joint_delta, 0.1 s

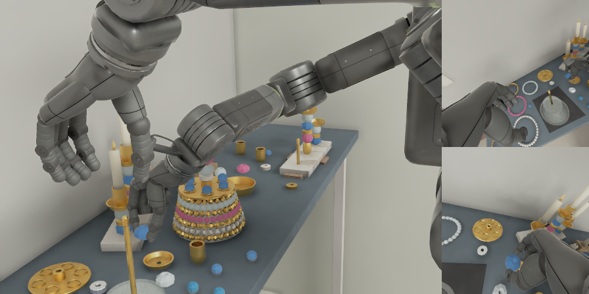R joints 65 -7 -86 74 24 -85 110, 493 160 97, 11 26 -96, 92 -38 0, 16, tips 15 25 124, 15 68 125, 6 44 63, -10 41 57, -22 41 52. L joints 47 117 -42 120 113 -50 13, 328 435 336, 0 -20 -98, -100 0 0, 47, tips 15 -16 124, 21 -78 126, 4 -78 125, -12 -78 122, -27 -80 109. Torso joints 365. Base. Camera 13 841 518, 40 -86 -32, -91 -41 -5

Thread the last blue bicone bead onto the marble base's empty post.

R564547506580568437525485t501513497i502487497m500501499r499501500l500500500 L500500498500499501499501t500500500i500500500m500500500r500500500l500500500 B500500500
